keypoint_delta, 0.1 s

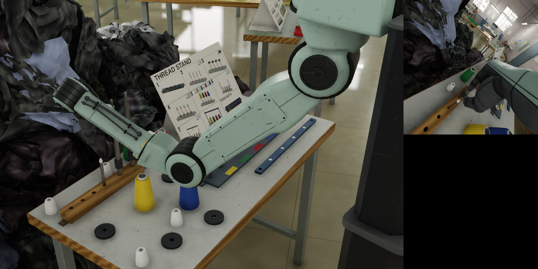R -316 737 1207, 2 100 7, 23 -7 97, 9, tips 19 36 148, 21 76 150, 8 52 90, -13 49 79. Camera 1695, -1 51 86, 100 1 0

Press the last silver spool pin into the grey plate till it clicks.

R500528500499500500499500500t500500501i500500500m500500500r500500499
